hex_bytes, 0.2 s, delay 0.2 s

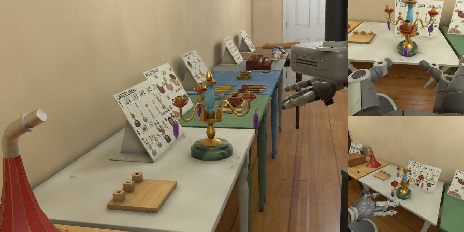R 403 360 1597, -89 40 23, 26 2 97, 69, tips 0 -47 174, 30 124 157, 0 45 177, -30 124 158. Base. Camera 1374, -1 24 97, 100 5 0

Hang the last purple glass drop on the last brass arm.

done
